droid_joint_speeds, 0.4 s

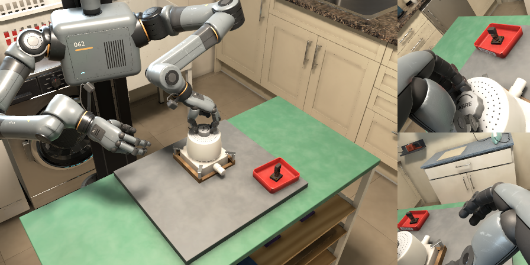R joints 42 47 -30 100 -97 49 -134, 563 23 217, -15 80 -58, 98 19 1, 69, tips 17 4 124, 27 89 125, 6 89 125, -13 40 66. L joints 95 72 -92 125 79 -106 149, 524 242 161, 3 2 -100, -19 -98 -2, 29, tips 17 -23 123, 26 -70 125, 6 -68 124, -14 -43 57. Torso joints 635. Camera 1435 -116 945, -73 27 -63, 35 94 0

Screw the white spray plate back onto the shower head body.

[0.01, 0.00, 0.00, 0.00, 0.00, 0.01, 0.00, 0.29, 0.000, 0.000, 0.000, 0.000, 0.000, 0.000, 0.000, 0.000, 0.000, 0.000, 0.000, 0.000, -0.05, 0.49, -0.13, 0.45, -0.71, 0.67, -1.08, 0.85, 0.000, 0.000, 0.000, 0.000, 0.000, 0.000, 0.000, 0.000, 0.000, 0.000, 0.000, 0.000, -0.004]
